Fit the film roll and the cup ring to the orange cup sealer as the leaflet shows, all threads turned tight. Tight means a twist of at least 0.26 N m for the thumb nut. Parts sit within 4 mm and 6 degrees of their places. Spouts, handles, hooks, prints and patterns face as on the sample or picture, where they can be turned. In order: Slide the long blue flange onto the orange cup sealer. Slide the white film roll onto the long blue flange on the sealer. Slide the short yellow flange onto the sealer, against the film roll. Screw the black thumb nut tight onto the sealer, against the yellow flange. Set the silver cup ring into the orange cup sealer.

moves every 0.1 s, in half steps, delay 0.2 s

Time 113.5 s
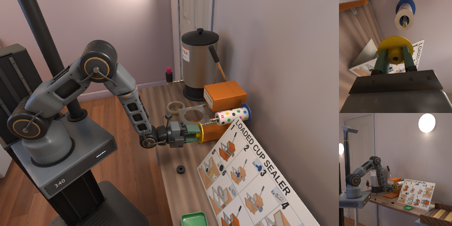C539 R519653404598511516510401505034e446567394

R526484534
R516492520
hold
hold
hold
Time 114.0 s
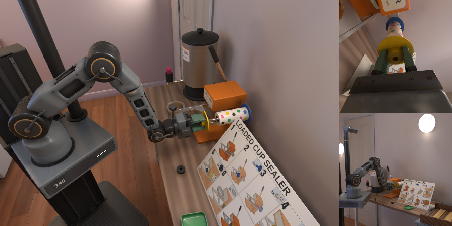C539 R525648414598500521500400500034e446569399

R508502502500498498500
R516502503
R518502504
R516500503
R514498503
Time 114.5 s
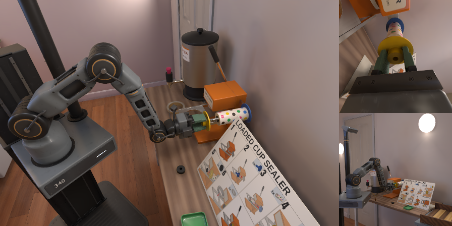C539 R527649415598499522499400500034e447571398

R510500502
R508500502
R506500501
R504500501
hold
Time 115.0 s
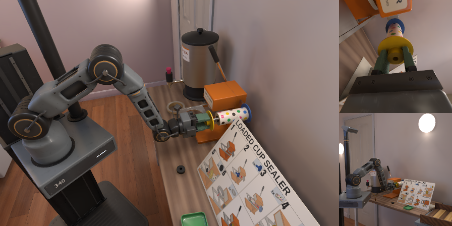C539 R530649415598499522499400500034e448572399

hold
R510500502
R520500504
R522500504
R518500504
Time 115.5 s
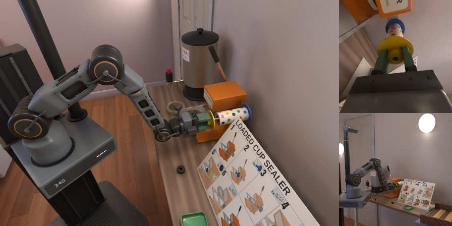C539 R532649416598499522500400500034e448572399

R516500503
R514500503
R514500503
R512500502
hold
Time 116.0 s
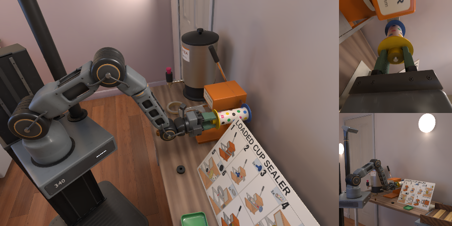C539 R537649417598499522499400500034e449575399

hold
hold
hold
R502500500500500500516
hold
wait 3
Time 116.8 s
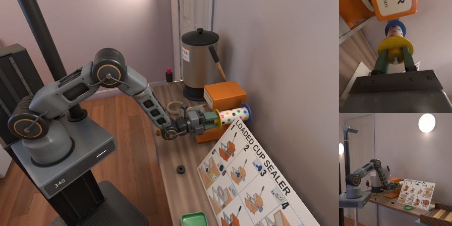C539 R538649417598500522500400500038e449575399

hold
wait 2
R481500494
R461496490
R441480488500500502500
R430466485498500508500
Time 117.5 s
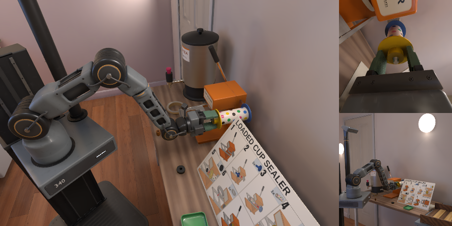C539 R538649417598500522500400500050e449575399

R424450484496500520500
R426440485494500527500
R431440486493502533500
R440448485492502537500
R442452482494504540500
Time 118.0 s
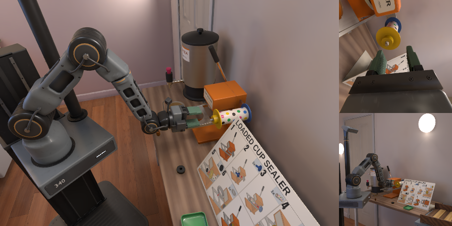C539 R518639413597513521512401502050e436555396

R444454474494504538500
R446462464495506536500
R454472454495510536500
R469488442495514536500
R481504435495516534500
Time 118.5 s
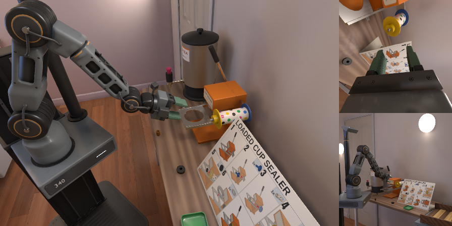C539 R503626407588545516545411507050e409536391

R493518435497516532500
R502528443498516530508
R512536462498512528500
R520546484500506529500
R517562495500502531500
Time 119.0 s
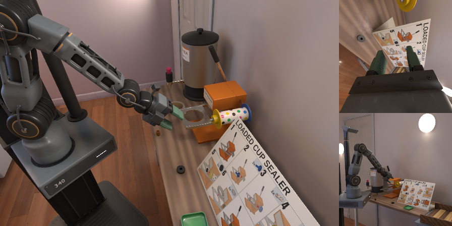C539 R498628391571570504570429501050e402534387

R509576498499502535500
R502580498499502536500
R500580500498502538500
R498582502500502539500
R496582501500502537500
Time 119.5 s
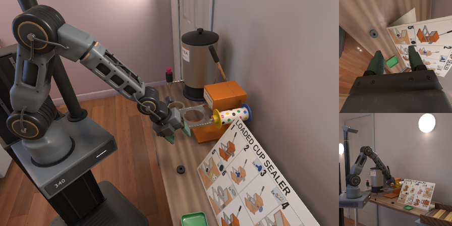C539 R501646389546589501589454499058e419541387

R494584501499502536500
R494588501499504536500
R496596499500502531500
R496596499501502525500
R496578499499502514500
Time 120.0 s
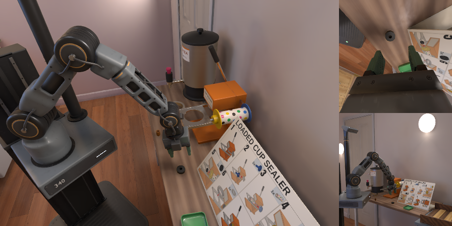C539 R500669390512599500599488497058e438556388

R498554500
R500526500500500500500
R500506500
hold
hold
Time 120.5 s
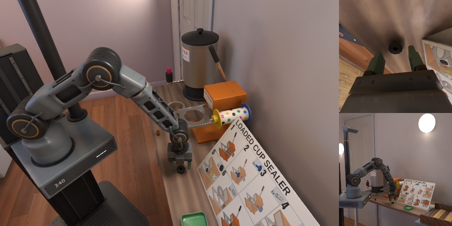C539 R500687389500600499600500496058e448570388

R500518500
R498534500500498500483
R498538500
R500532500
R500518500
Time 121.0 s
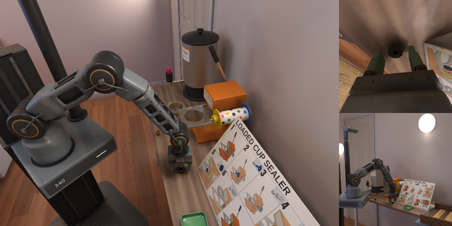C539 R499692389500600500600500496058e449573388

R500506500
hold
R500500500500500500489
hold
hold
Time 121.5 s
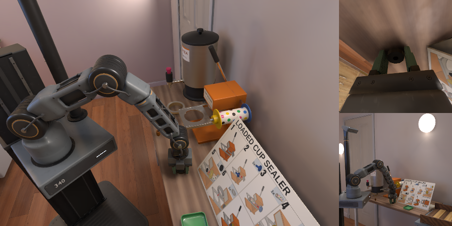C539 R499695389500600500600500496037e451576388

hold
R498500500500500500494
hold
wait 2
R500480500
R502462500500500498500
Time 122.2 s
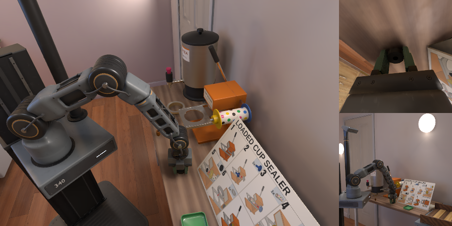C539 R499695389500600500600500496035e451576388

R505452505500500492500
R509452508501498486500
R514454511501498476500
R516460512503498468500
R518466514503498466500
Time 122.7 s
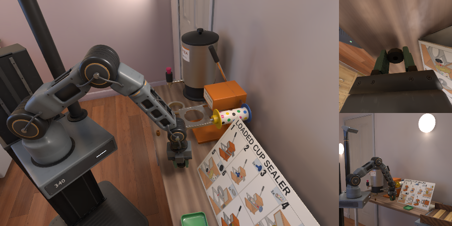C539 R501684391509600500600491497035e447568389

R519468514503498464500
R521470515503498464500
R519472516503498464500
R521472519503498464500
R521472519505498464500
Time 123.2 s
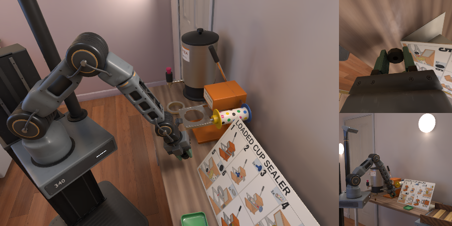C539 R506675394540591503591460498035e440559390

R521472519505498464500
R521472519505498464500
R522472521505498464500
R522474521505496464500
R520474521508496463500
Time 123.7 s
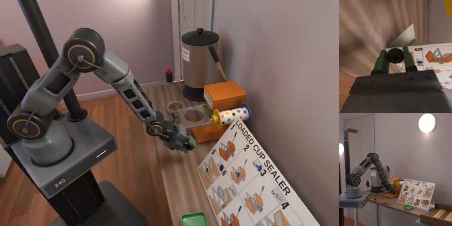C539 R512668400568573507573432497035e438557392

R520474521508498463500
R520472521507498465500
R520472521507498465500
R521472519507496465500
R521472519507496465500
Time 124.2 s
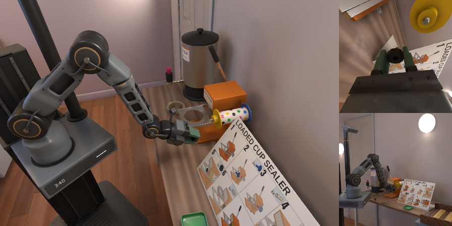C539 R517661405587548513549413494035e440560394

R520472521509496465500
R520472521509496465500
R522472523509496467500
R524472523508496471500
R528476522504498480500
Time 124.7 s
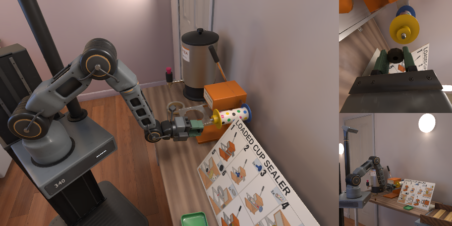C539 R523653411597514519516402488035e445566397

R527482518497498487500
R516490510460498486500
R505496503422498482500
R500500500404500478500
R500500498403500478500
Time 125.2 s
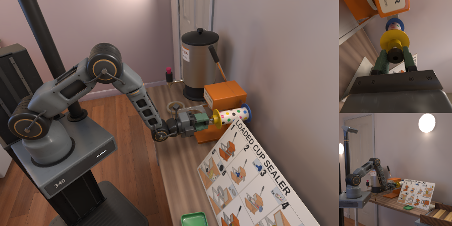C539 R529648415598500521499400506035e447571399

R500500498403500478500
R500498500401500477500
R498500500401502477500
R500500500408502481500
R500500500443500488500
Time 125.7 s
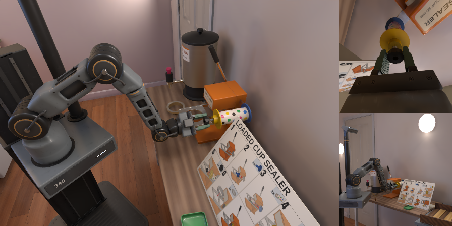C539 R529648415598499521482446582035e447571399

hold
R500500500496500499500
hold
hold
R504502501
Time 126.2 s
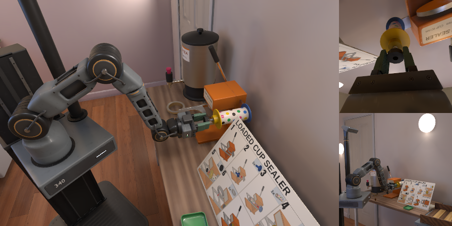C539 R529648415598500521479479596035e447571399

R510504502498498500500
R512502502
R512500502
R508500502
R506500501
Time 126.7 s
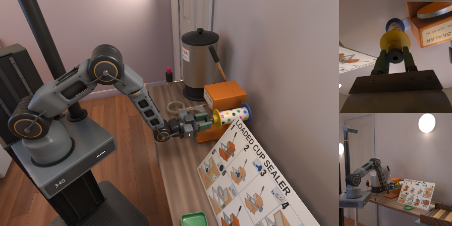C539 R531649416598500522478480596035e448572399

R506500501
R506500501
hold
hold
R500500500545500511500
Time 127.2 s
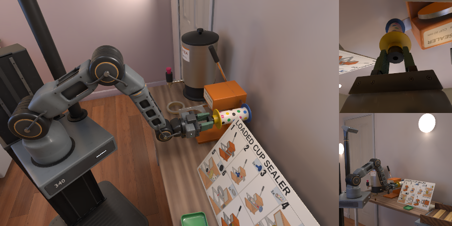C539 R533649416598499522479480596035e448573399

R500500500590500521500
R500500500607500524500
R500500500607500524500
R500500500607500524500
R500498500607500524500
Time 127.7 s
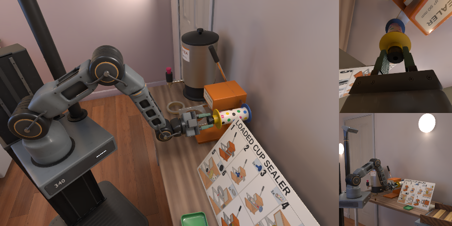C539 R533649416598499521485425565035e448573399

R500498500607498524500
R500498500607498524500
R500498500609498525500
R500498500609498525500
R500498500607498524500
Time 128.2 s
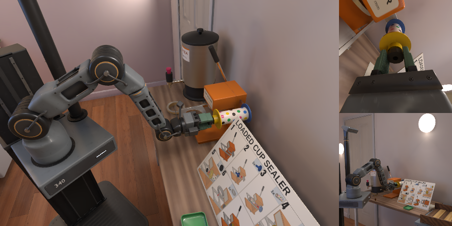C539 R533649416598500521506405471035e448573399

R500498500607498524500
R500498500607500524500
R500498500604500522510
R500498500580500517500
R500498500543498509500
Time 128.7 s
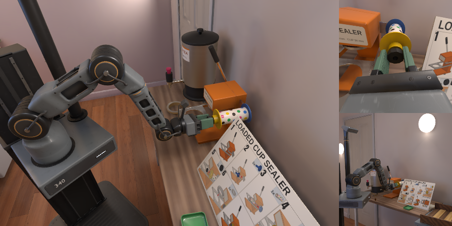C539 R533649416598500521521477405035e448572399

R500500500479500494500
R500502498422500482500
R500502500395500476500
R498500500391500475500
R500500500393500476500
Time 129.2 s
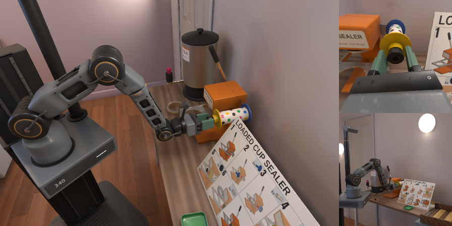C539 R533648416598500522521467408045e448573399

R500500500393500476500
R500500500393502476500
R500500500391502475500
R500500500391500475500
R500502500393500476500
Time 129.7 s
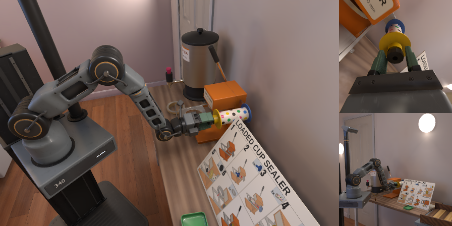C539 R533648416598500521504402481045e448573399

R500500500393500476500
R500500500393500476500
R498500500393500476500
R498500500397500476488
R500500500422500482500
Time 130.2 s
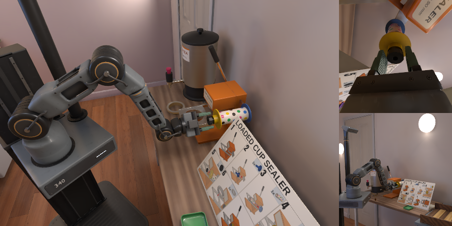C539 R533649416598500522484433573045e448573399

R500500500459500491500
R500500500522500504500
R500498500578500518500
R500500500603500524500
R500500500609500525500
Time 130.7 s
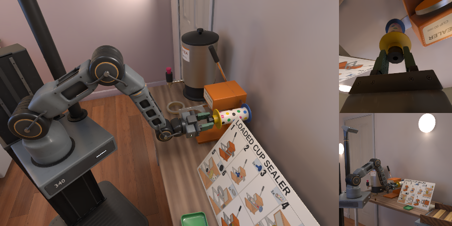C539 R533649416598500522480458589037e448573399

R500498500609500525495
R500498500607500524500
R500498500607500524500
R500498500609500525500
R500498500609500525500
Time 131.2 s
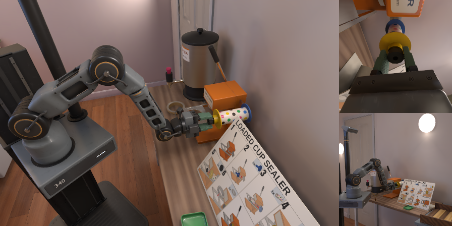C539 R533649416598500522495402520037e448573399

R500498500607500524500
R500498500607500524500
R500498500607500524500
R500498500609500525500
R500498500603500524510
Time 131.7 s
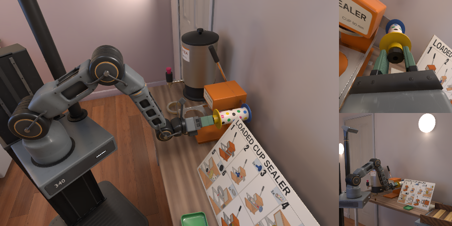C539 R533649416598500521517440422037e448573399

R500500500578500518508
R500500500549500510500
R500500500523500505500
hold
hold
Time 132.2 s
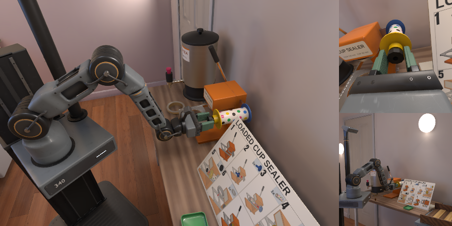C539 R533648416598499521521509403045e448573399

hold
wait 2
R500498498455500491500
R500498500410500479500
R500500500393500476500
R500502500393500476500
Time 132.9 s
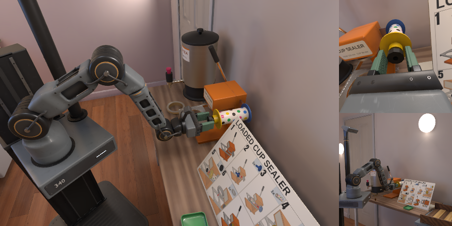C539 R533648416598500521521497402045e448573399

R500500500393500476500
R498500500391500475500
R498500500391500475500
R500500500393500476500
R500500500393500476500
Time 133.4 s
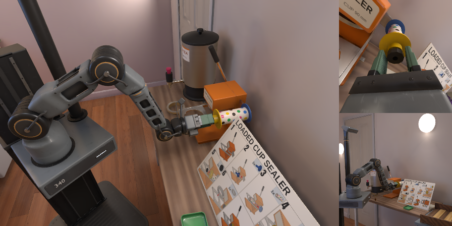C539 R533649416598500522510412453045e448573399

R500500500393502476500
R500500500393502476500
R500500500393500476500
R500500500391500475500
R500500500397500476488
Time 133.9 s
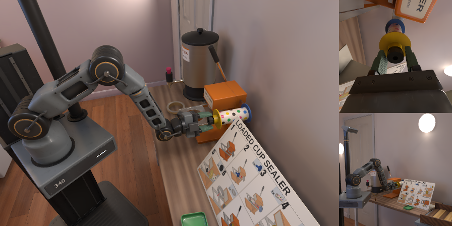C539 R533649416598500521489414549045e448573399

R500500500422500484500
R500500500459500491500
R500500500522500504500
R500500500578500516500
R500500500603500524500
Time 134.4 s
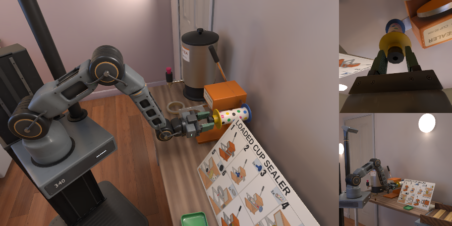C539 R533649416598500522479475595045e448573399

R500498500609500525500
R500498500609500525500
R500498500607500524500
R500498500607500524500
R500498500609500525500
